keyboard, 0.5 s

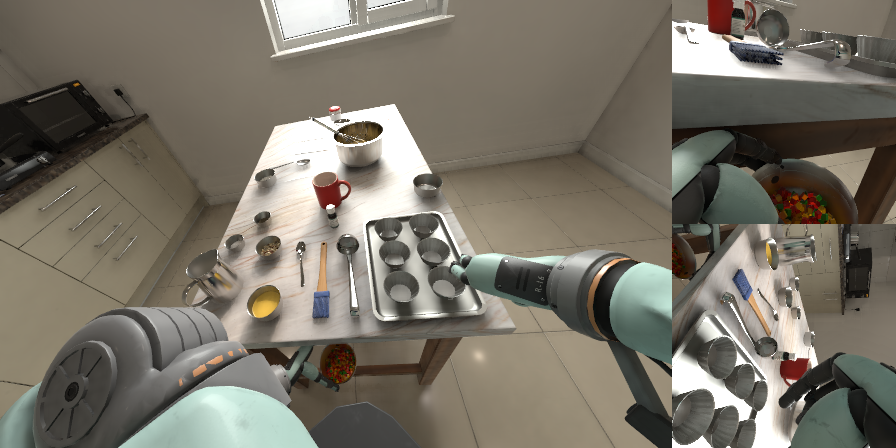R 150 290 162, 29 79 55, -88 -1 48, 31, tips 13 10 104, 13 69 105, 5 37 62. L -99 560 131, 81 59 -5, -5 -2 -100, 76, tips 13 7 104, 18 -82 105, 3 -79 106. Head 46 36. Camera 1270, -12 70 70, 98 17 0

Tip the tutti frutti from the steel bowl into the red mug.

R> d105 r16 s33 e5 x1 L> x15
